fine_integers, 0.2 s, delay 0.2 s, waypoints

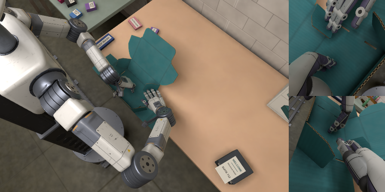R 368 -311 819, 3 10 -99, 30 95 11, 29, tips 56 104 74, 27 143 96, 5 151 105, -17 144 97, -40 123 85. L 300 -135 839, -36 8 -93, -90 23 37, 96, tips 16 8 123, 21 -105 124, 4 -107 125, -12 -107 122, -28 -104 102. Camera 140 -618 1933, 20 33 -92, 75 -66 -7
36798,-31141,81856,4824,30838,1655,2869,5554,10372,7440,2673,14332,9641,476,15149,10469,-1740,14446,9718,-3974,12302,8504,30001,-13507,83874,17669,-22709,-4246,9600,1570,832,12283,2078,-10530,12435,387,-10672,12522,-1228,-10713,12185,-2825,-10445,10218

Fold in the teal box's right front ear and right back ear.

36802,-33484,81801,4769,30867,1646,3099,5543,10368,7526,2748,14299,9683,481,15498,9769,-1829,14448,9801,-3988,12339,8462,29823,-12880,82969,17546,-22421,-4771,9600,1549,762,12351,2104,-10617,12408,190,-10650,12692,-1250,-10700,12193,-2835,-10509,10186
